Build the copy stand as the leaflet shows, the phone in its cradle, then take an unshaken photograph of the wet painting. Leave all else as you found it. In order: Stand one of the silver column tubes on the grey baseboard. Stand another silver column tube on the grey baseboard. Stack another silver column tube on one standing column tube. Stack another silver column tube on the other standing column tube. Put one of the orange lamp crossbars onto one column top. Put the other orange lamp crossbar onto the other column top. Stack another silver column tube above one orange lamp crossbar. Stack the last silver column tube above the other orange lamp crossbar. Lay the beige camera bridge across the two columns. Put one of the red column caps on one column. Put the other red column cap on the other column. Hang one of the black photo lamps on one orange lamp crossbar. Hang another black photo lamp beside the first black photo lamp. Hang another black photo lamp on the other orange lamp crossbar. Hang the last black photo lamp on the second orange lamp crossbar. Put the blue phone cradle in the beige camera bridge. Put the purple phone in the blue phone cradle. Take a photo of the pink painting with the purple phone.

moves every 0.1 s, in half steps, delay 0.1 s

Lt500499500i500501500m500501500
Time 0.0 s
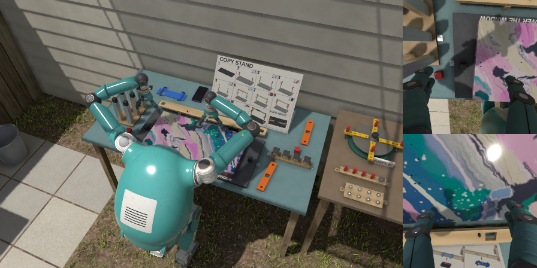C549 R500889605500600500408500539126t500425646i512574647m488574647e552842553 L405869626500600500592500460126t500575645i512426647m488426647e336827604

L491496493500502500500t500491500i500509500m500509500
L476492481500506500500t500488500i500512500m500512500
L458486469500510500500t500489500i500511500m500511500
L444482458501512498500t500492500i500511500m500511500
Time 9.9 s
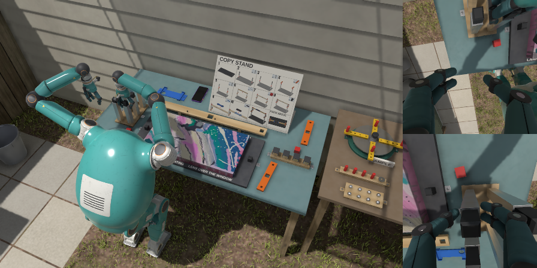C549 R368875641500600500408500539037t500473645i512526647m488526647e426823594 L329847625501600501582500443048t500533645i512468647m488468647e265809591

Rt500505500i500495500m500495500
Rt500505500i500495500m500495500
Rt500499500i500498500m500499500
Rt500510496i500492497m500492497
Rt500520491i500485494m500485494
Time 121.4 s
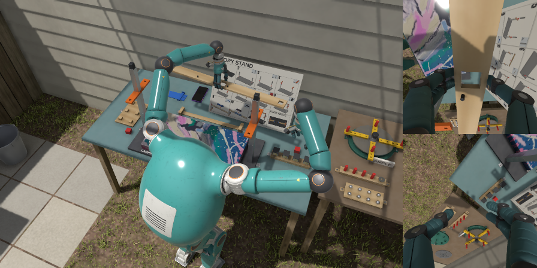C549 R601806503515599507461500592060t500461645i512538646m488538647e600778431 L518820624514599491552500585052t500537645i512468646m488468646e445761592

L512416479500502500500
L509428482502502501500
L507450485
L503474492500502500500
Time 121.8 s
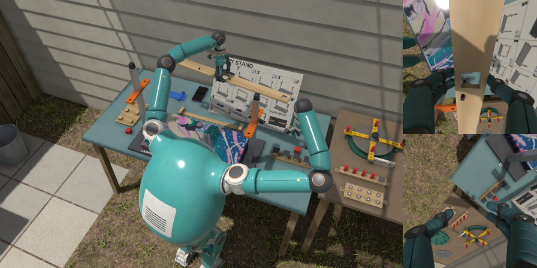C549 R601806503515599506461500592060t500461645i512538646m488538647e600778431 L520804620513599491554500584052t500537645i512468646m488468646e448757588

hold
hold
hold
B500500501
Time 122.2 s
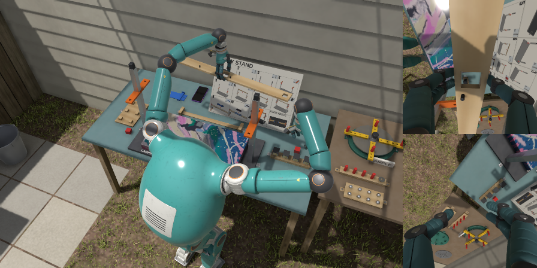C549 R601806503515599506461500592060t500461645i512538646m488538647e600778431 L521801619513599491555500584052t500537645i512468646m488468646e449756587

B497500511
B491499527
B485498545
B481498557
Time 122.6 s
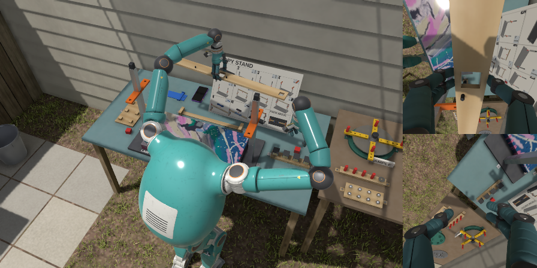C549 R599806506514599507458500591060t500461645i512538646m488538647e601778434 L516802620513599492552500586052t500537645i512468646m488468646e445756585

B480498561
B482498556
B486498544
B492499526
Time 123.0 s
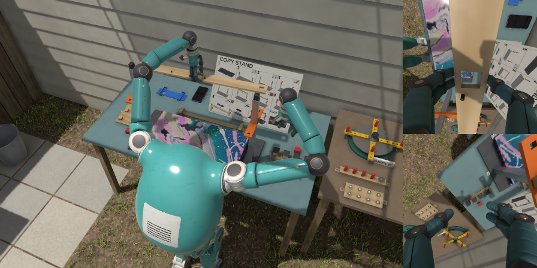C549 R586806522513599510442500581060t500461645i512538646m488538647e602778450 L482801617515599495535500594052t500537645i512468646m488468646e422756572

hold
hold
hold
hold
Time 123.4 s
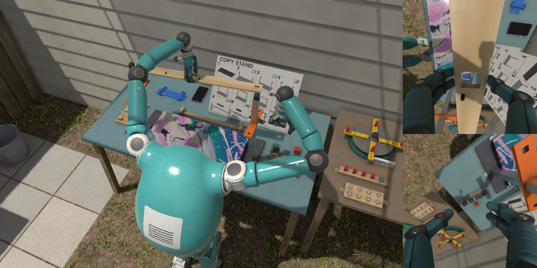C549 R585806524513599510439500579060t500461645i512538646m488538647e602778454 L478801617515599495532500595052t500537645i512468646m488468646e416756568

hold
R516508512499514502500t500503500i500497500m500496500 L500480490500502500500
R535516527496528505500m500497500 L504460482
R543524536497536508500t500511499i500491499m500491499 L507440475500504500500
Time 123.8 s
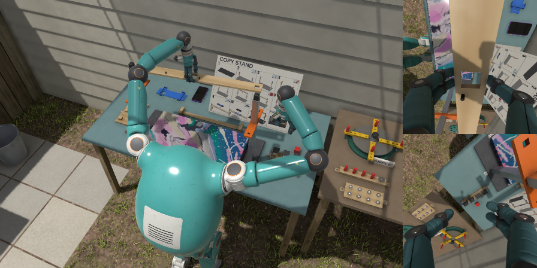C549 R587807526513599508445500583057t500462645i512537646m488537647e602778455 L478799615515599495533500594052t500537645i512468646m488468646e417756568

R543530536497542508500t500502500i500498500m500498500 L507432468502506501500
R542538538497546508500t500509499i500493499m500492499 L506434467
R542546541498550509500t500497501i500502501m500502500 L505442471500504500500
R545562546500560510500 L503440470499504502500
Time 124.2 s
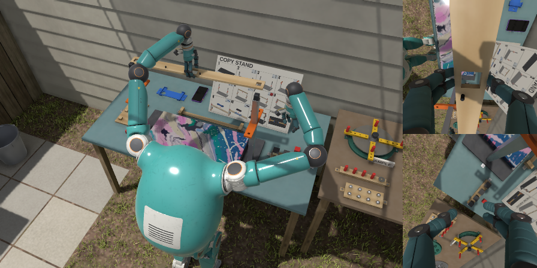C549 R596814534508600502474500597044t500470645i512531646m488530646e603780462 L480786609514599495536499593052t500537645i512468646m488468646e418751564

R549576551500570510500 L504436465499506502500
R549586551501574511500 L505446468
R546590549504574511500e502528530 L503462477500502500500
R541590548505574509500e501526528 L501480488
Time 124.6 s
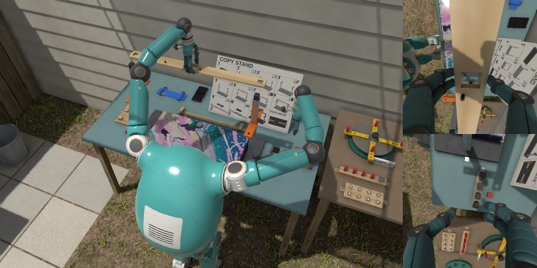C549 R606831544500600500525500597051t500466646i512534647m488533646e604786470 L481774603514599494539500592052t500537645i512468646m488468646e422747561

R539590548505572509500e501532528
R540592546507572508500e501536528 Le502498497
R540594546508572506500e499538527
R538590545511572506500
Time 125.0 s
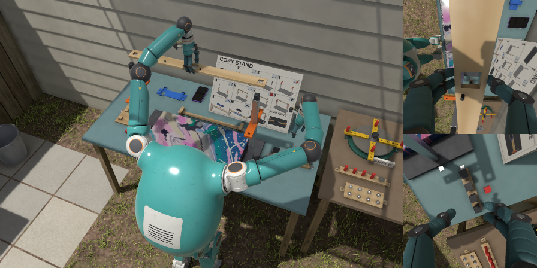C549 R614851555494600505571501570051t500466646i512534647m488534646e604793477 L481773602514599494539500592052t500537645i512468646m488468646e423746560

R537596544509572505500
R537594544510574503500 L499498502
R535592543512572501500
R528586535510564500500
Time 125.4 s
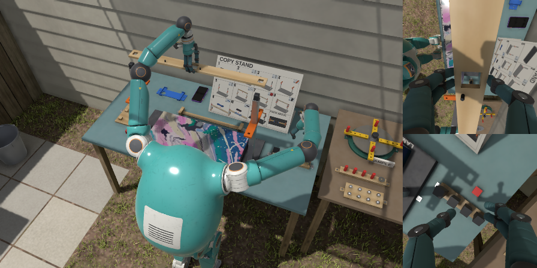C549 R622871564496599514597500523051t500465646i512534647m488534646e603802484 L481773602514599494539500592052t500537645i512468646m488468646e423746559

R523576529510556500500
R516568522508548499500e492528517
R512562517510542497500e494522511
R507552513508534496500
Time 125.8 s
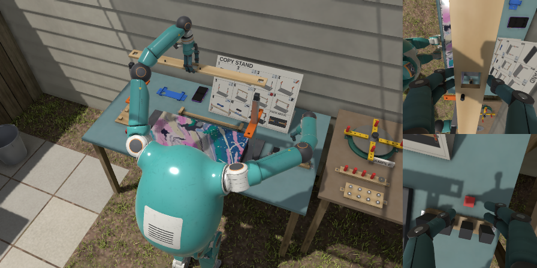C549 R627887570503598521599500483051t500465646i512534647m488534646e601811489 L481773602514599494539500592052t500537645i512468646m488468646e423746559

R504542508507526498500
R500526503503514500500
R500508500
hold
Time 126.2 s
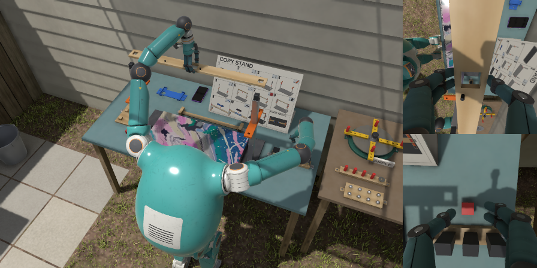C549 R628895572508597523595500468051t500465646i512534647m488534646e600815491 L481773602514599494539500592052t500537645i512468646m488468646e423746559

hold
hold
L492498478500502500500
L483500456502502501500
L474498442
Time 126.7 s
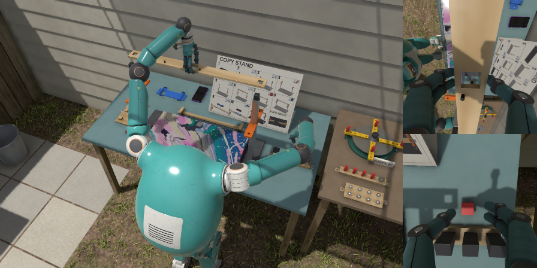C549 R628895572508597523595500468051t500465646i512534647m488534646e600815491 L480773599513599494540500592052t500537645i512468646m488468646e421745559

L476500440
L482508455
L491514475
L497510490
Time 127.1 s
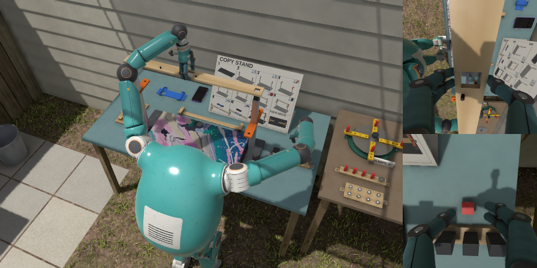C549 R628894572508597523595500468051t500465646i512534647m488534646e600815491 L475774588513599495540499592052t500537645i512468646m488468646e409743556

L500502497500502500500
hold
hold
hold
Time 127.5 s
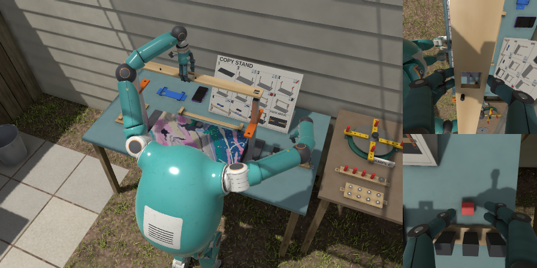C549 R628894572508597523595500468051t500465646i512534647m488534646e600815491 L475775588513599495540499591052t500537645i512468646m488468646e407743555

L502506501
L502516501500498500500e496512512
L502522501e492518517
L499520502e492514514
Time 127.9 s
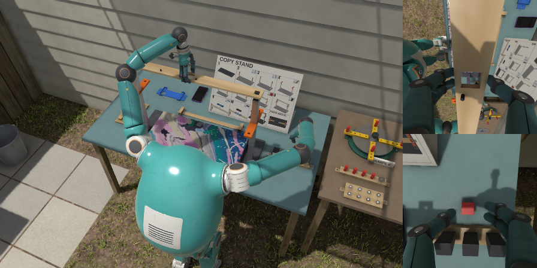C549 R628895572508597523595500468051t500465646i512534647m488534646e600815491 L475778588513599495540500592052t500537645i512468646m488468646e406744557

L500510500
hold
hold
hold
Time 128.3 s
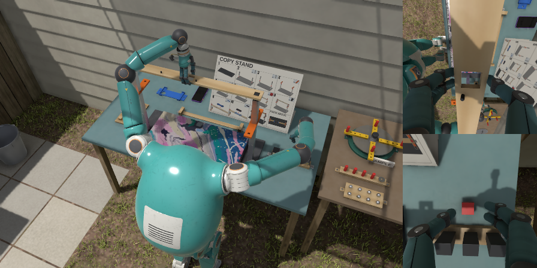C549 R628894572508597523595500468051t500465646i512534647m488534646e600815491 L475780588513599495540499592052t500537645i512468646m488468646e405746558

hold
L498508499
L498518499
L499522502
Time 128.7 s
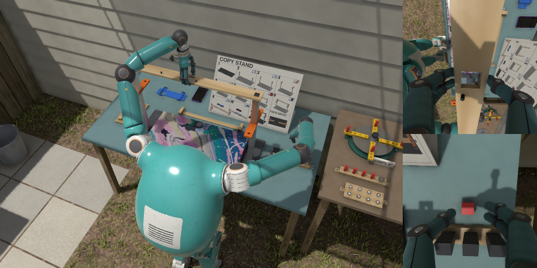C549 R628894572508597523595500468051t500465646i512534647m488534646e600815491 L475781588513599495540499592052t500537645i512468646m488468646e405746558

L499518502
L500510500
hold
hold
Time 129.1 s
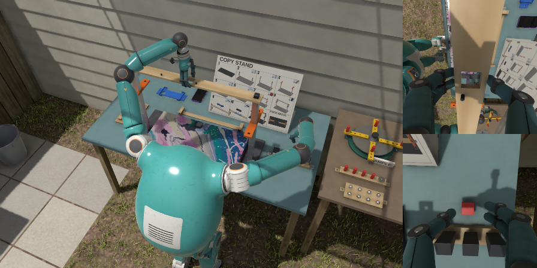C549 R628894572508597523595500468051t500465646i512534647m488534646e600815491 L475784588513599495540499592052t500537645i512468646m488468646e403747559

hold
L500504500t500478495i500518496m500518496
Lt500492499i500506499m500506499
Lt500501500i500499500m500499500
Lt500502500i500498500m500498500
Lt500503500i500497500m500497500
Lt500503500i500496500m500496500
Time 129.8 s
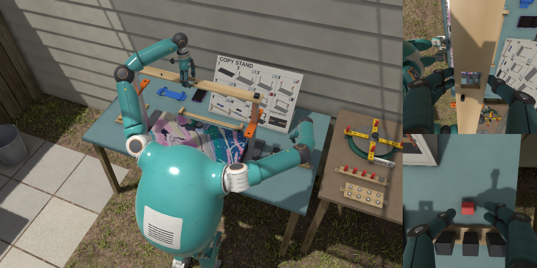C549 R628895572508597523595500468051t500465646i512534647m488534646e600815491 L475785588513599495540499592057t500539645i512466646m488466646e403748559

Lt500510500i500488500m500488500
L500500500t500507500
Li500492500m500492500
hold
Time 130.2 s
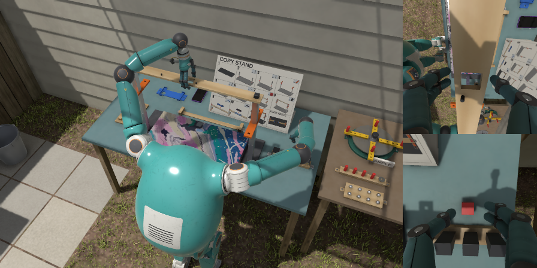C549 R628894572508597523595500468051t500465646i512534647m488534646e600815491 L475785588513599495540499592074t500547645i512456647m488456647e403748559

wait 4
L500496500
L499478494
L496458482500498503500
L490450451501492506500
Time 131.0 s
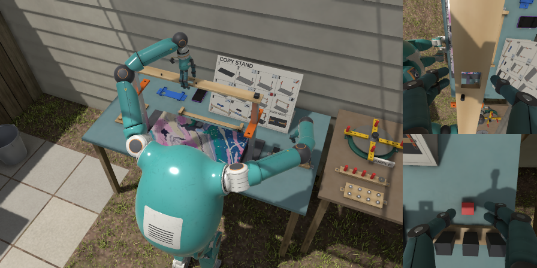C549 R628894572508597523595500468051t500465646i512534647m488534646e600815491 L475783588513599495540500592076t500547645i512454647m488454647e404747559

L482454420502486507500e482488484
L471460404504480508500e471496488
L463468405503476510500e472500491
L460480418501474508500e471504495
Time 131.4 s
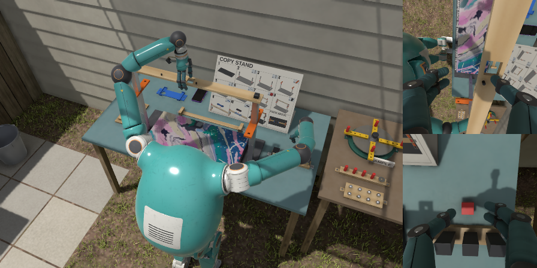C549 R628894572508597523595500468051t500465646i512534647m488534646e600815491 L471773573508600498531499595076t500547645i512454647m488454647e401744555

L455496434499474507500e465510496
L443516453498472506500e453522501
L429534467498468506500e441536507
L420550485499466504500e428546507
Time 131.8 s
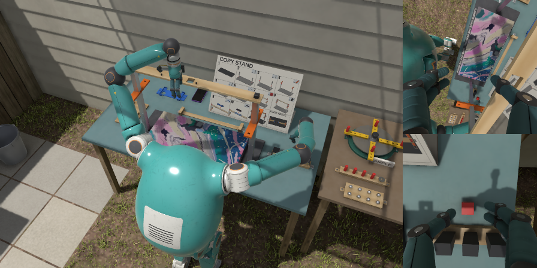C549 R628895572508597523595500468051t500465646i512534647m488534646e600815491 L463771559504600500514499599076t500547645i512454647m488454647e392747554

L416562500499466504500
L416570513498468503500
L420572521499470502500
L422572525499472502500
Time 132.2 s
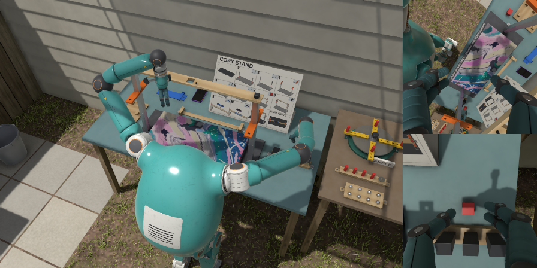C549 R627894572508597523595500468051t500465646i512534647m488534646e600815491 L443785557501600500487500599076t500547645i512454647m488454647e376758554

L422574528499474504500
L422574528499474504500
L422574528500474503500
L423574531499474502500
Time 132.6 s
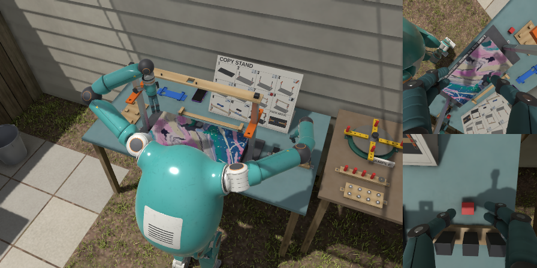C549 R628894572508597523595500468051t500465646i512534647m488534646e600815491 L427801563499600500467500594076t500547645i512454647m488454647e360771548

L423574531498474503500
L424574529499476504500
L425574530499476504500e460550454
L425574530500474503500
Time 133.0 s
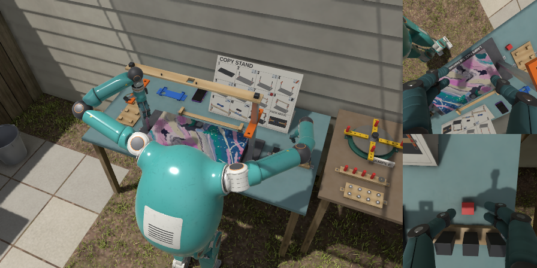C549 R628894572508597523595500468051t500465646i512534647m488534646e600815491 L412815568498600498451500587076t500547645i512454647m488454647e349783538

L423574531500476503500
L423576531498476503500
L424576529498474503500
L425576530500474503500
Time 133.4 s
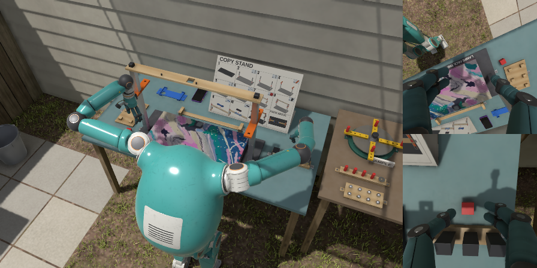C549 R628894572508597523595500468051t500465646i512534647m488534646e600815491 L394833576496600496435500576076t500547645i512454647m488454647e343791528

L427576532500476503500e490518474
L428578533500476503500
L432578535502476501500
L435580538503474500500
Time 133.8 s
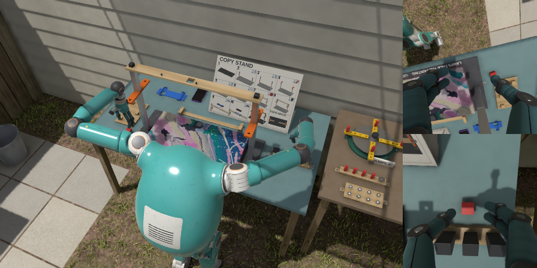C549 R628894572508597523595500468051t500465646i512534647m488534646e600815491 L378849582496600495422500562076t500547645i512454647m488454647e341794523

L439580542504476498500
L449578546507478498500e505498519
L460572548510480497500e509494527
L473562547511484496500e514482534
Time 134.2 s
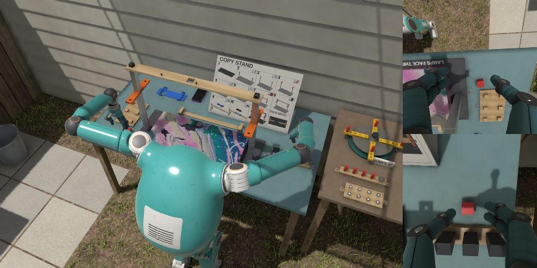C549 R628894572508597523595500468051t500465646i512534647m488534646e600815491 L365867591498600496412500547076t500547645i512454647m488454647e341793525

L481558546511488496500e519476540
L494560559517488495500e525478553
L503566571522488492500e532486563
L514566577525490491500e534498567
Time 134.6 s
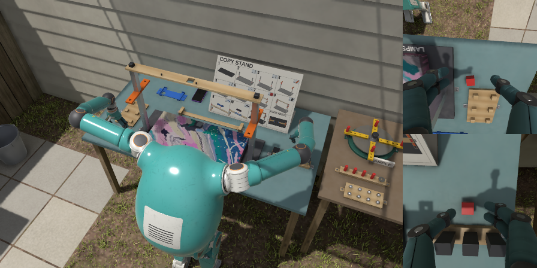C549 R628894572508597523595500468051t500465646i512534647m488534646e600815491 L361880602501600504407500537076t500547645i512454647m488454647e346789535

L522560576525494491500e532510563
L523544561521496493500
L518530542514498495500
L511512521510500497500
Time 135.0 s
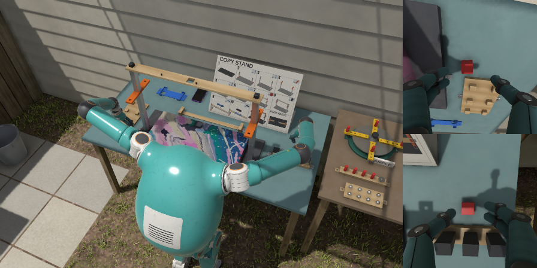C549 R628894572508597523595500468051t500465646i512534647m488534646e600815491 L364893618506598520405500531076t500547645i512454647m488454647e352789548

hold
L500500500
hold
hold
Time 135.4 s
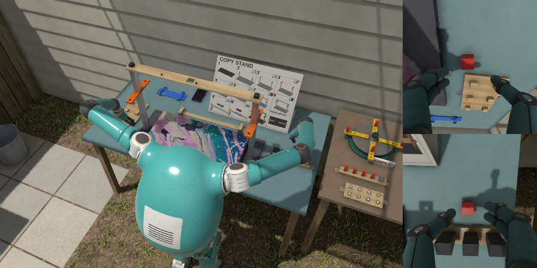C549 R628894572508597523595500468051t500465646i512534647m488534646e600815491 L366894621508597524405500531076t500547645i512454647m488454647e354790550

hold
hold
R496518499500506500500 L504516498498496499500t500495500i500504500m500504500
R491536498501510498500 L508536496498490499500t500488500i500512500m500512500
R491554498500508500500 L508552496500490500500t500492500i500506500m500506500
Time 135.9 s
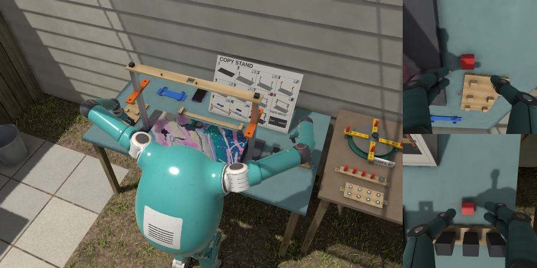C549 R627895572508597523594500466051t500465646i512534647m488534646e600815491 L366896620508597524405500530075t500547645i512455647m488455647e354790550

R493558499500506500500 L507556498500494500500t500498500i500502500m500502500e513526525
R496552499 L503550500t500499500i500501500m500501500
R498538499 L500538500500498500500t500488498i500509499m500509499
R500520500 L500520500t500497500i500503500m500503500
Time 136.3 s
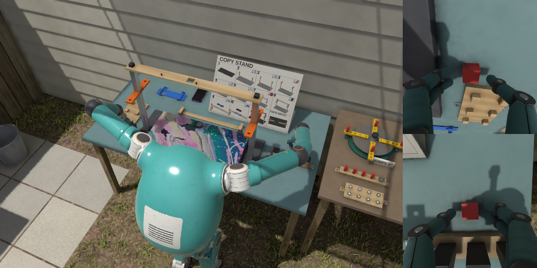C549 R626907572509597523592500462051t500465646i512534647m488534646e598821493 L367907620507597524403500525061t500539645i512461647m488461647e357795556

Lt500493499i500506499m500506499
Lt500503501i500500501m500500501
hold
Rt500505500i500495500m500496500 Lt500497501i500503501m500503501
Rm500495500 Li500505500m500505500
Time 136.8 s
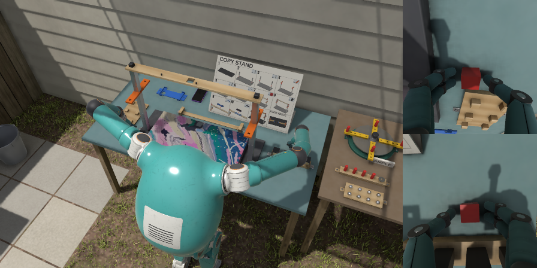C549 R626909571510597523593500462051t500465646i512534647m488534646e597823493 L367909620506597524403500525050t500534645i512467647m488466647e358797557

Rt500505500i500494500 Li500505500m500506500
Rt500506500i500494500m500495500 Lt500495500i500506500m500506500
Rt500506500i500494500m500495500 Lt500495500i500505500m500506500
Rt500506500i500494500m500495500 Lt500495500i500505500m500506500
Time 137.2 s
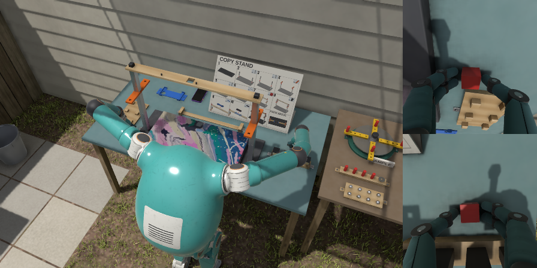C549 R626910571510597523593500462040t500471646i512528647m488529646e597823493 L367909620506597524403500525041t500529646i512471647m488472647e358797557

Rt500506500i500494500m500495500 Lt500495500i500505500m500506500
Rt500506500i500494500m500495500 Lt500495500i500505500m500506500
Rt500501499i500499499m500495500 Lt500498500i500505500m500502500
Rt500506498i500495498m500497499 Lt500501500i500506500
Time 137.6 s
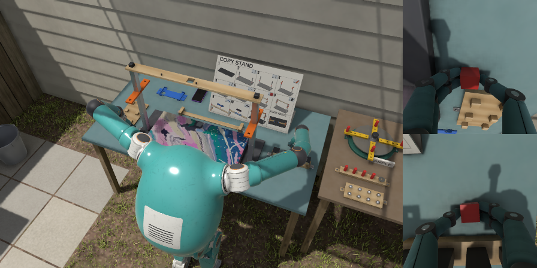C549 R626909571510597523593500462030t500477646i512523647m488524646e597823493 L367909620506597524403500525031t500524646i512476647m488477647e358797557

Rt500517493i500487495m500489496 Lt500489497i500507498m500509497
Rt500527489i500480493m500483494 Lt500478492i500514495m500517494
R500496500t500528487i500478492m500480493 L500496500t500470486i500520492m500522491
R500476500i500477492 L500476500m500522491
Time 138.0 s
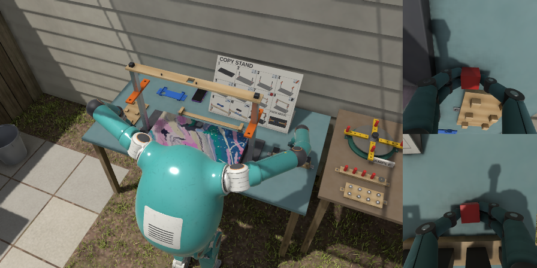C549 R626909571510597523593500462027t500478645i512522646m488522646e597823493 L367909620506597524403500525028t500523646i512478647m488479647e358797557

R497452500 L498450503i500521492m500523491
R488426496500492500500 L491424511500496500500
R477410490500484500500e522438466 L484406518503494500500t500473488m500524491
R471400488500478500500 L481396521503492500500
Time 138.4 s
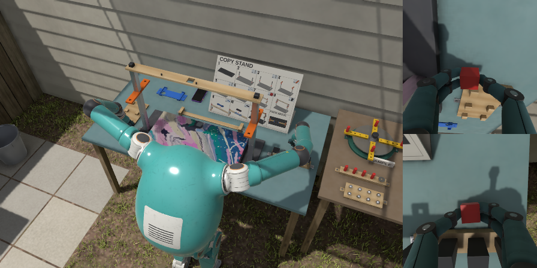C549 R625900571509597523593500464026t500479645i512522647m488522646e600817490 L366900621506597524403500524026t500521645i512478647m488479647e355792552

R466400486500476500500 L480396520503492500500
R464400487500474500500 L481398518503494500500
R464400487499474502500 L483404515503496500500
R463400486500472503500 L486416512503498500500
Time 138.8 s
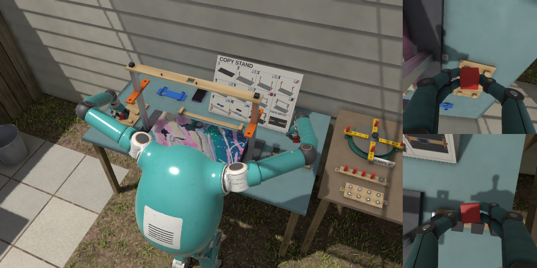C549 R618879568506597525598499481026t500479645i512522647m488522646e604805482 L362877625505596527402500519026t500521645i512478647m488479647e350787544

R463400486502472501500e503454470 L490424510503498500500
R463400486500472500500e500454474 L491414508504498498500
R460400486500470500500 L491400508504500498500
R461400485500470500500 L493392509504500498500
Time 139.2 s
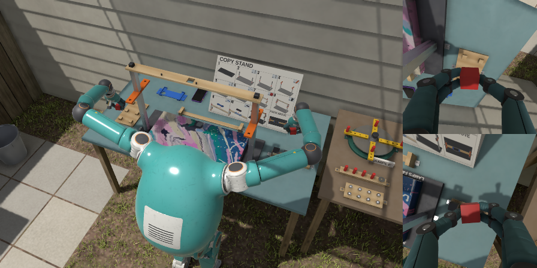C549 R610857565500597526600499501026t500479645i512522647m488522646e604795476 L360859627505596529402500517026t500521645i512478647m488479647e348786538

R460404484500470500500 L497392508506502499500e495504493
R458402485502470501500 L499390507506502499500e498502493
R458404485500470503500 L503390505506504499500
R460402484499470502500 L506392505506504499500
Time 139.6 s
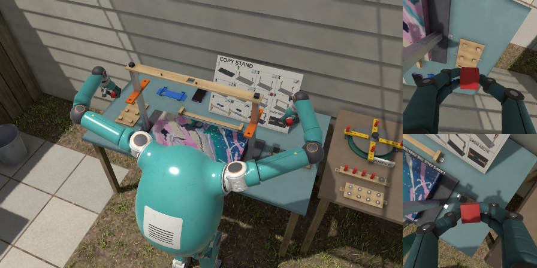C549 R601836562495596526597499524026t500479645i512522647m488522646e604788472 L359835629507594533402500519026t500521645i512478647m488479647e347785536

R458404485500470500500t500526488m500479492 L512392507507504498500
R456404485500470500500e488468509 L515392507507506498500
R455404483499470502500e486466515 L518392506507506498500
R455404483499468502500e486470522 L525394507507506498500
